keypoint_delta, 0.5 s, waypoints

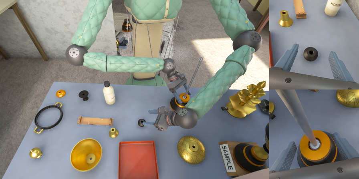R 292 704 504, 50 65 -58, -75 0 -66, 79. L 71 693 363, -71 61 34, 43 0 90, 65. Base. Camera 792, 0 78 62, 100 0 0

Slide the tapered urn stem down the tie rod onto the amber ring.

R474483528502500501502501501 L500500500 B500500500
